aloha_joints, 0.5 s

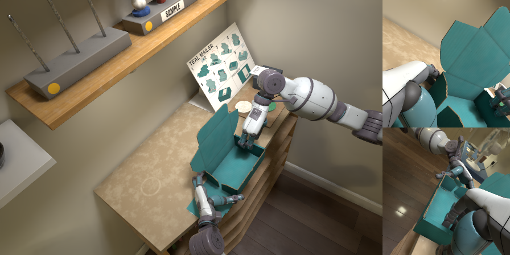R joints 69 29 -29 98 76 -96 -50, 705 -114 931, 6 -1 -100, -4 100 -2, 35, tips 22 30 154, 30 86 155, 6 86 155. L joints 36 34 -16 109 75 -42 41, 693 99 891, 1 -94 -35, -100 -3 4, 119, tips 22 31 141, 30 -147 142, 6 -148 143. Torso joints 448. Base. Camera 381 412 1722, 54 -39 -74, -70 -70 -14
[0.627, 0.591, -0.279, 1.905, 1.302, -0.732, 0.717, 1.00, 0.022, 0.031, 0.141, 0.030, -0.147, 0.142, 0.006, -0.148, 0.143, 1.199, 0.507, -0.511, 1.715, 1.335, -1.671, -0.868, 0.29, 0.022, 0.030, 0.154, 0.030, 0.086, 0.155, 0.006, 0.086, 0.155, 0.448, 0.000, 0.000, 0.000]

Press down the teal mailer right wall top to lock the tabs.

[0.626, 0.591, -0.278, 1.904, 1.304, -0.732, 0.715, 1.00, 0.022, 0.031, 0.141, 0.030, -0.147, 0.142, 0.006, -0.148, 0.143, 1.233, 0.518, -0.500, 1.693, 1.373, -1.707, -0.899, 0.29, 0.022, 0.030, 0.153, 0.030, 0.086, 0.155, 0.006, 0.086, 0.154, 0.448, 0.000, 0.000, 0.000]
